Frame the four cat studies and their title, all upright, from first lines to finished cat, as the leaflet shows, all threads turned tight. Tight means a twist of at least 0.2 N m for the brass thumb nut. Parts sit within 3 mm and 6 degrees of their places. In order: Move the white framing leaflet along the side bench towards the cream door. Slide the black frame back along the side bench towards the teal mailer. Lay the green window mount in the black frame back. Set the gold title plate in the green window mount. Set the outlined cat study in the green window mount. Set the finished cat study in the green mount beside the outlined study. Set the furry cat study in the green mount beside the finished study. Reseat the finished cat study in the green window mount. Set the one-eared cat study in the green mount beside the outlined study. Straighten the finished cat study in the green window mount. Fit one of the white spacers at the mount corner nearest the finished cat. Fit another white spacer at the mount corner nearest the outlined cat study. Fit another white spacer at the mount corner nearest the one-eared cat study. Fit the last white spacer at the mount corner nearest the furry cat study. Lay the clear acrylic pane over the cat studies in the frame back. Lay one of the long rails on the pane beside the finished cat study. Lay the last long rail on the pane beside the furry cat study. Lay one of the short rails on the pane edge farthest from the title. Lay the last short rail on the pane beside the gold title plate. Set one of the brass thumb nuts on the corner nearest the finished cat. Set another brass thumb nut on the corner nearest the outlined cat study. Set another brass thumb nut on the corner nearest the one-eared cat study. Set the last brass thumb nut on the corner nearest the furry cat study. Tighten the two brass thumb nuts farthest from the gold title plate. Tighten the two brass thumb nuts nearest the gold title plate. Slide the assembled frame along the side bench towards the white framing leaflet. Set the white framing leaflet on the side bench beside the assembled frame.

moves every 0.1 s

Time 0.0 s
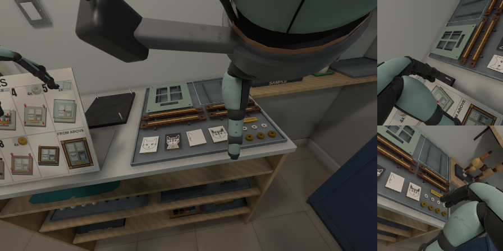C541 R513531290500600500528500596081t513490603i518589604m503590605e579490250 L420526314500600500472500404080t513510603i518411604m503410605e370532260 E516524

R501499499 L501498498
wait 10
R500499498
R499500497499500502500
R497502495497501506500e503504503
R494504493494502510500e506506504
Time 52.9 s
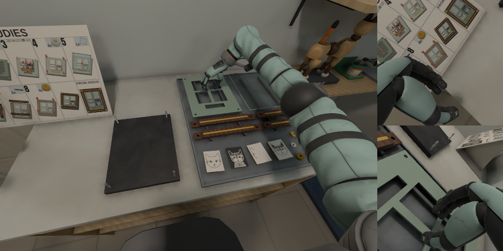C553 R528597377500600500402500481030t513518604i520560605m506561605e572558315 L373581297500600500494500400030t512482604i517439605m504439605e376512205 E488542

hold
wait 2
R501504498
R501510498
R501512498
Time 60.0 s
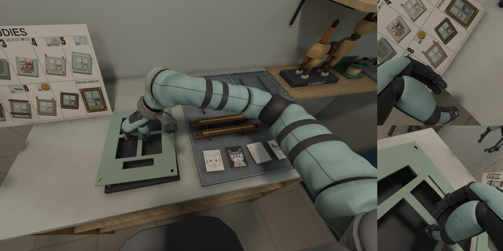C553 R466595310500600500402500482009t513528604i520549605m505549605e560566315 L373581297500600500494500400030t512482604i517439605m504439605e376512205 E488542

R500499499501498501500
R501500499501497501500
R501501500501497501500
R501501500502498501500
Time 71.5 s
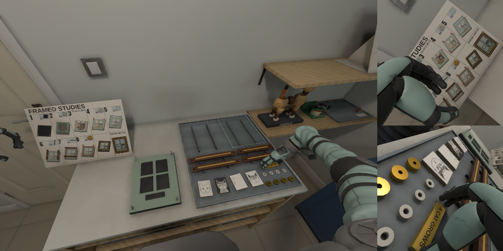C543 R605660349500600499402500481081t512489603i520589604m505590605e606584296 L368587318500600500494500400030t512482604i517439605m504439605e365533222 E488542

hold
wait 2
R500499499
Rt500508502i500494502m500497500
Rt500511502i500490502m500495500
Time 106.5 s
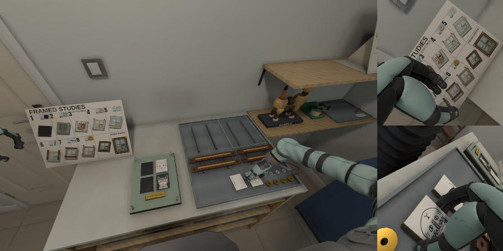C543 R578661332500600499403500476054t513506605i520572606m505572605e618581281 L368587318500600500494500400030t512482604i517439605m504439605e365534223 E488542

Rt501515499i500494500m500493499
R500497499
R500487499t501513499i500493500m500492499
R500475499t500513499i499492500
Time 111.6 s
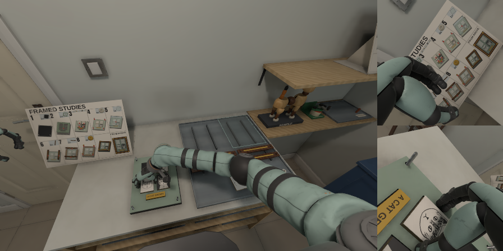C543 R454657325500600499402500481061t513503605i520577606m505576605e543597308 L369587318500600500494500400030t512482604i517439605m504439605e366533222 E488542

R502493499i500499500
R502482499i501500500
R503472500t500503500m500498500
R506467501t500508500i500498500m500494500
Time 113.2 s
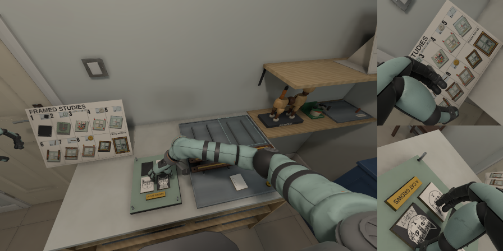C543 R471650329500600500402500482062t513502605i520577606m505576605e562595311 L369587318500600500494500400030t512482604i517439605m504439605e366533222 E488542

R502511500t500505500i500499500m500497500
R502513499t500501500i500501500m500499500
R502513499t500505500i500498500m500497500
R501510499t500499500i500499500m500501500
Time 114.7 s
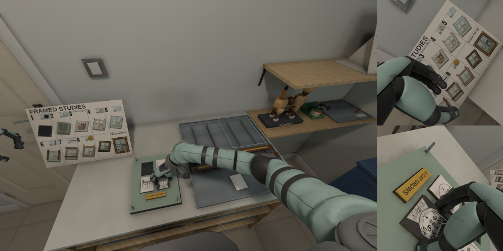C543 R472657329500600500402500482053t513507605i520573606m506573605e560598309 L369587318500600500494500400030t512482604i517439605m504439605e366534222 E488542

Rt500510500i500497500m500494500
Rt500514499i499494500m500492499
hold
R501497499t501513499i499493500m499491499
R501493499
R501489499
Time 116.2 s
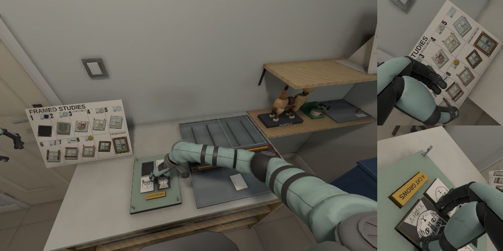C543 R471655328500600500402500482045t512511605i520568605m505568605e560597309 L368587318500600500494500400030t512482604i517439605m504439605e366533222 E488542

R500505499
hold
R502500499500500500500t502514498
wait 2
Rt501507500i500497500m500496500
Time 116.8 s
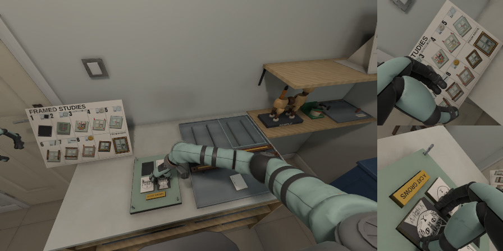C543 R471656328500600500402500482045t512510605i520568605m505568606e559598309 L368587318500600500494500400030t512482604i517439605m504439605e366534222 E488542

Rt499500500i500500501m500499500
Rt500499500i500501500m500501500
Rt500498500i500502500m500502500
Rt500497500i500502500m500503500
Rt500496500i500503500m500503500
Rt500490500i500507500m500507500
Rt501489500
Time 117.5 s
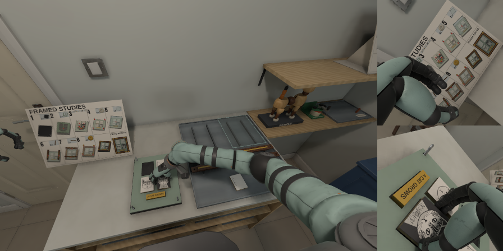C543 R471656328500600500402500482053t512507605i520572606m505573606e559598309 L368587318500600500494500400030t512482604i517439605m504439605e366534222 E488542

Rt501490500
Rt501494499
R501493500t501500500m500502500
R500483499t500503500
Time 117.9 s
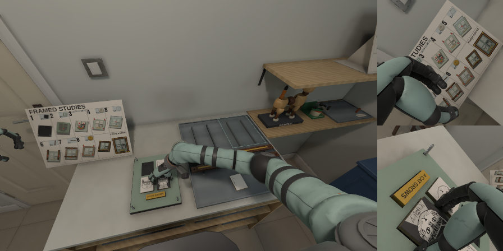C543 R471656328500600500402500482066t513498604i520576606m506577606e560597309 L368587318500600500494500400030t512482604i517439605m504439605e366533222 E488542

R503473499
R509467499
R521472500
R537484500500499500500t500501500
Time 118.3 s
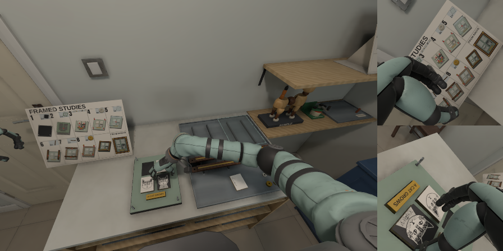C543 R475644328500600500402500482064t513501605i520577606m506578606e567592313 L369587318500600500494500400030t512482604i517439605m504439605e366533222 E488542

R549493500
R553497500499499500500
R553499499499498500500
R552500500
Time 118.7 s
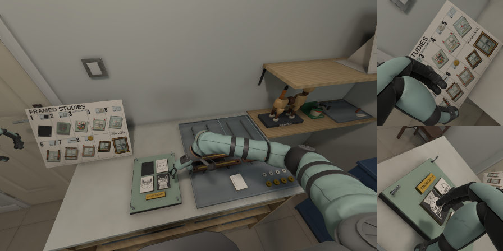C543 R496642328500600500402500480063t513501605i520577606m506578606e585589308 L368587318500600500494500400030t512482604i517439605m504439605e366533222 E488542

R552500500
R553499500500499500500
R553499500500498500500
R553499500
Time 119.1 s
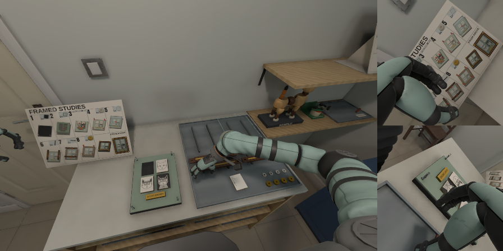C543 R516642328500600501402500479063t513501605i520577606m506578606e603584300 L368587318500600500494500400030t512482604i517439605m504439605e366534222 E488542

R552499500499498499500
R552500500
R552500500500499500500
R552499500500499500500
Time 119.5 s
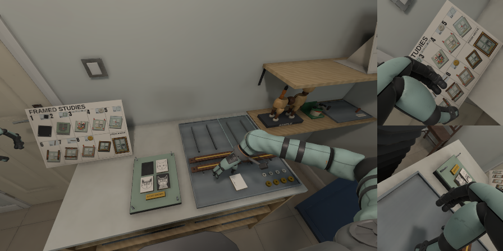C543 R542642328500600500403500476063t513501605i520577606m506578606e615577290 L368587318500600500494500400030t512482604i517439605m504439605e366534222 E488542

R547504500
R537514500500499500500
R524520499
R510523499
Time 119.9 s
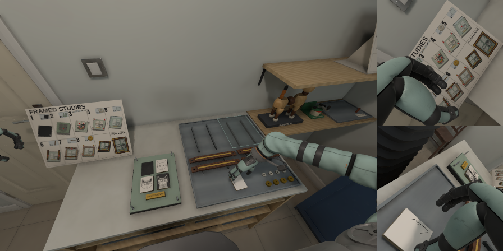C543 R557647329499600500403499475063t513501605i520577606m506578606e619575284 L368587318500600500494500400030t512482604i517439605m504439605e365534223 E488542

R502518499500500499500
R500507499
hold
hold
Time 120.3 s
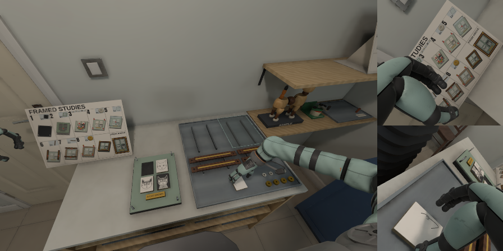C543 R558653328500600500403500475063t513501605i520577606m506578606e618578283 L368587318500600500494500400030t512482604i517439605m504439605e365534222 E488542

hold
hold
R500499500
hold
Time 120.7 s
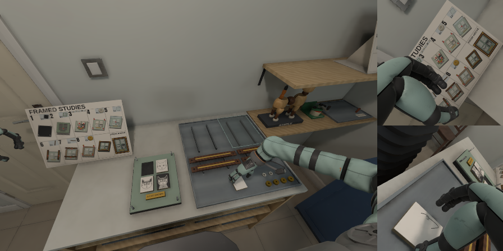C543 R558653328500600500403500475063t513501605i520577606m506578606e618578284 L368587318500600500494500400030t512482604i517439605m504439605e365534223 E488542

hold
hold
R499505499
R499511499
R500512499
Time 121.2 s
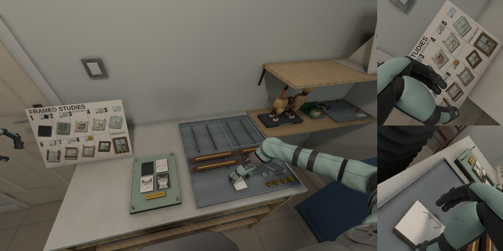C543 R558655328500600500403500475063t513501605i520577606m506578606e617580284 L368587318500600500494500400030t512482604i517439605m504439605e365534223 E488542

R500512499
R500510499
R500506499
R501502499
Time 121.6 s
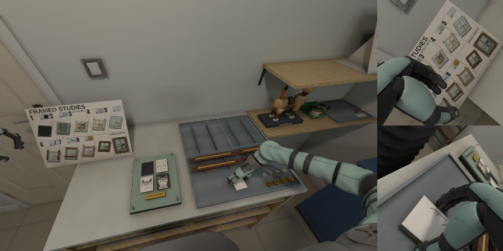C543 R558660328500600500403500475063t513501605i520577606m506578606e616583284 L368587318500600500494500400030t512482604i517439605m504439605e365534222 E488542

hold
hold
Rt500503500i500499500m500498500
Rt500505500i500497500m500495500
hold
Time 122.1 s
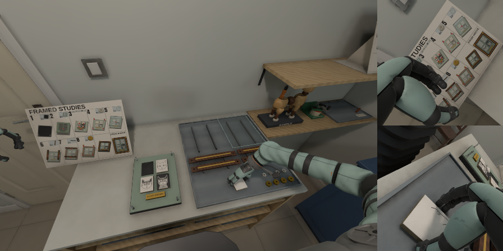C543 R558660328500600500403500475058t513504605i520575606m506575606e616583284 L368587318500600500494500400030t512482604i517439605m504439605e365534222 E488542

Rt500505500i500497500m500495500
Rt500505500i500497500m500495500
Rt499500500i500496500m500499500
hold
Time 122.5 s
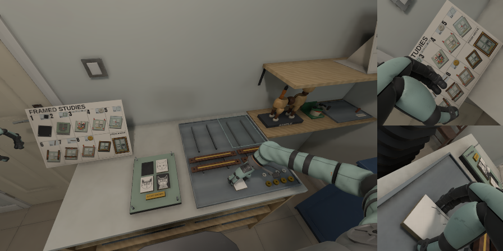C543 R558660328500600500403500475054t513505604i520572606m505572606e616583284 L368587318500600500494500400030t512482604i517439605m504439605e365534222 E488542

Rt500503500i500501500m500498500
R500499499500499500500t501510500i500499500m500496499
Rt501516499i500497500m500493499
R500497499i499494500
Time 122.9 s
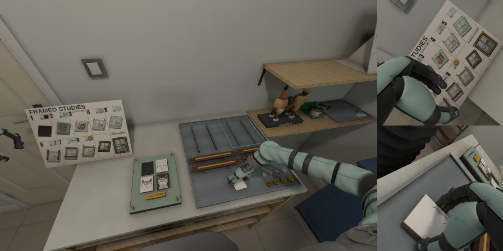C543 R558660328500600500403500474052t513508605i520572606m506572605e615584284 L368587318500600500494500400030t512482604i517439605m504439605e365534222 E488542

R501488499t501514499i499493500m500492499
R501478500m500491499
R500471500
R500468499
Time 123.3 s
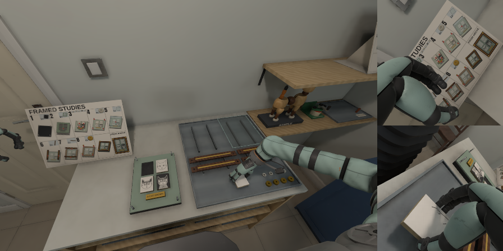C543 R558652328500600500403500474051t513508605i520572606m506572606e618579284 L368587318500600500494500400030t512482604i517439605m504439605e365534222 E488542

R501471499
R500475499
R500485499500500500500
hold
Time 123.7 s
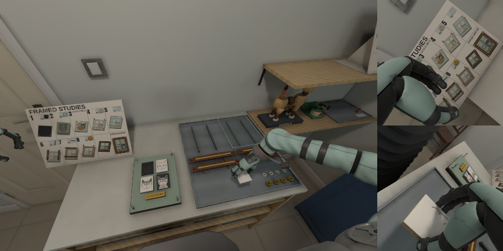C543 R558642328500600500403500474051t513508605i520572606m506571606e620572284 L368587318500600500494500400030t512482604i517439605m504439605e365534223 E488542

hold
hold
B500504500
B500515500
B501530500
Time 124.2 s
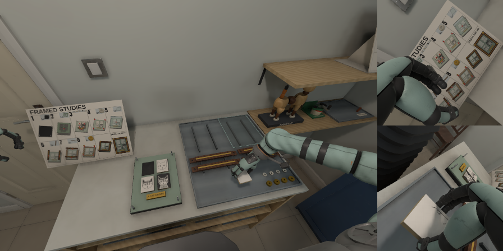C543 R557643328500600500403500474051t513508605i520572606m506571606e618572283 L368586318499600500494500400030t512482604i517439605m504439605e363534222 E488542

B501543500
B501552500
B501555500
B501553500
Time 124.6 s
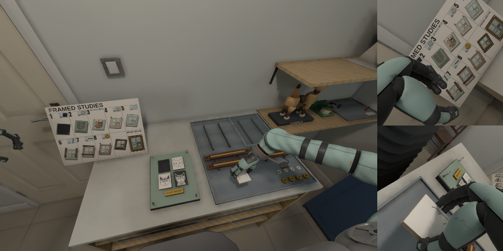C543 R557642328501600500403501474051t513508605i520572606m506571606e621572284 L368588318500600500495500400030t512482604i517439605m504439605e366534222 E488542

B500545500
B500532500
B500517501
hold
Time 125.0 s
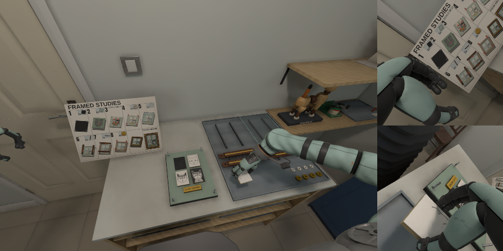C543 R560642329501600500403501474051t513508605i520572606m506571606e624572284 L370588318501600500494500400030t512482604i517439605m504439605e369534223 E489542

hold
hold
hold
hold
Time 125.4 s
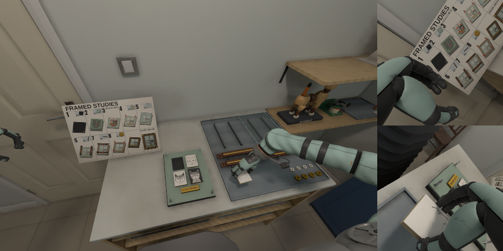C543 R557643328500600500403500474051t513508605i520572606m506571606e619572283 L368587318500600500494500400030t512482604i517439605m504439605e364534222 E488542

hold
hold
hold
Rt499514499i500494500
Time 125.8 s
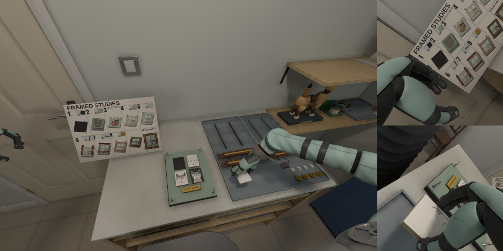C543 R558642328500600500403500474051t513508605i520572606m506571606e621572284 L368587318500600500494500400030t512482604i517439605m504439605e366534223 E488542

hold
R493499502
R480498505
R467498510500501500500
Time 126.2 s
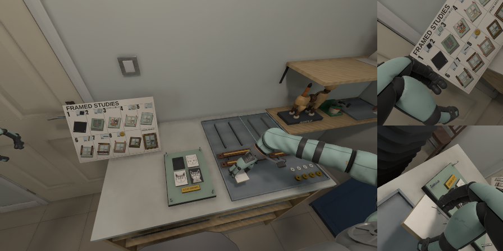C543 R554643330500600500403500474051t512508605i520572606m506572606e618574286 L368587318500600500494500400030t512482604i517439605m504439605e365534223 E488542

R457499514500502500500
R451498516
R449498516501502500500t501514499m499492499
R449498516
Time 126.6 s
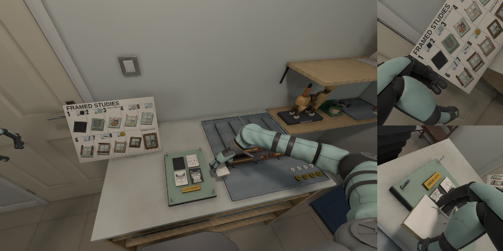C543 R533643337501600500403501477051t512508605i520572606m506572606e607581297 L368587318500600500494500400030t512482604i517439605m504439605e366534222 E488542

R450498516500502501500
R450498516500502501500
R449498516501502501500
R449498516501502501500
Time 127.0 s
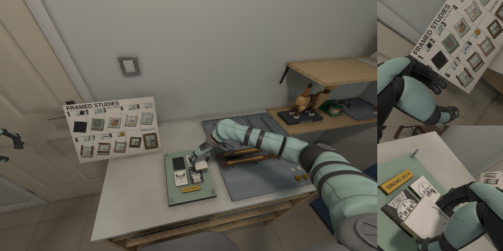C543 R514643344500600499402500479051t512508605i520572606m505572606e589585308 L368587318500600500494500400030t512482604i517439605m504439605e366533222 E488542

R450499516501502500500
R455504515501502500500
R463512512
R477519507501501501500t502514499
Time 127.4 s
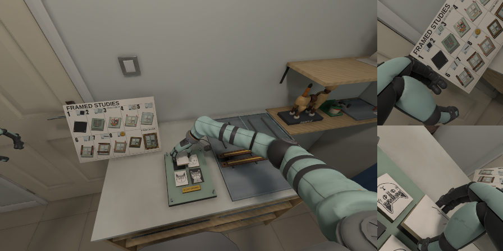C543 R493644351500600499402500481051t512508605i520572606m505572606e569588314 L368587318500600500494500400030t512482604i517439605m504439605e366533222 E488542

R492524502
R501519500
hold
R502500499
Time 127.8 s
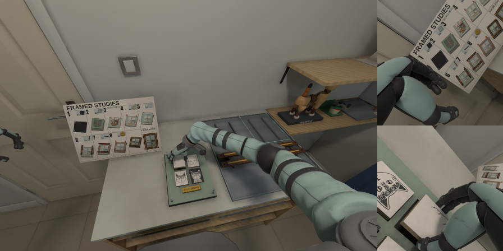C543 R489653352500600500402500482051t514508605i520572606m505571606e564592313 L368587318500600500494500400030t512482604i517439605m504439605e366533222 E488542

hold
hold
R500502499
R500507499500499500500
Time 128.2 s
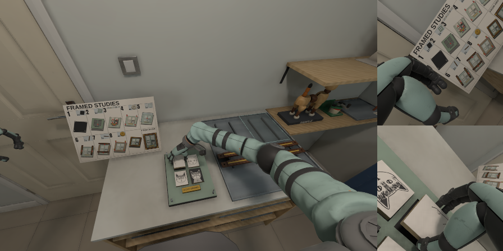C543 R488654352500600500402500482051t514508605i520572606m505571606e564592313 L368587318500600500494500400030t512482604i517439605m504439605e366533222 E488542

R500509499
R501507499
R502504499
hold
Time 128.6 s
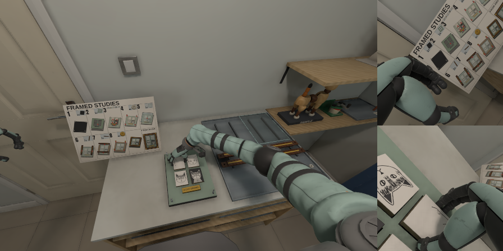C543 R488657352500600500402500481051t514508605i520572606m505571605e562593312 L368587318500600500494500400030t512482604i517439605m504439605e366533222 E488542

Rt499515499
hold
Rt499514499m500493499
Rt500507500i500497500m500497500
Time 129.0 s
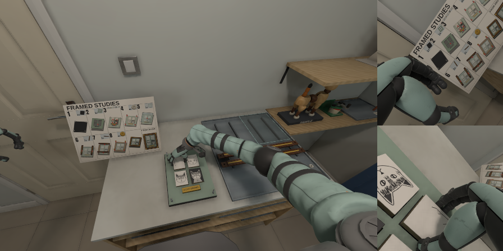C543 R488657352499600500402500481051t513508605i520572606m505571605e562593312 L368587318500600500494500400030t512482604i517439605m504439605e366533222 E488542

Rt501500500i500501500m500500501
Rt501499500m500501500
Rt501499500i500502500m500502500
Rt500498500i500503500m500503500
